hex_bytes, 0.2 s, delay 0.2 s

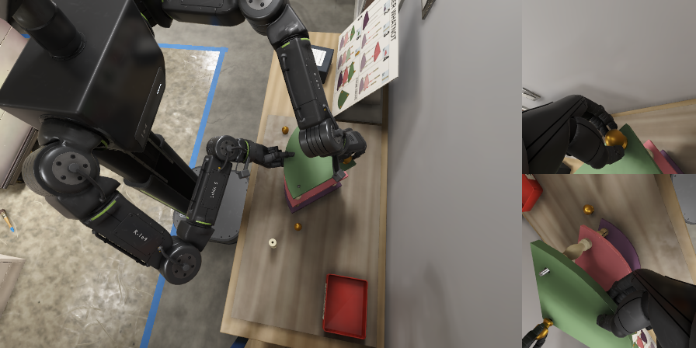R 26 708 305, 99 -2 14, 2 100 1, 7, tips 12 30 104, 20 49 105, 5 49 105, -9 36 47, -18 35 42. L 174 673 282, 1 100 1, -91 1 -42, 20, tips 13 -22 104, 20 -55 105, 4 -55 104, -9 -36 47, -18 -35 43. Base. Camera 941, -8 94 34, 100 8 0

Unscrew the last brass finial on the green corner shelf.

800800800800800800FFF800800800800800800800800800800800800800800800800802807800800800B687F981C8078007F28017FF7DF803800800800800800800800800800
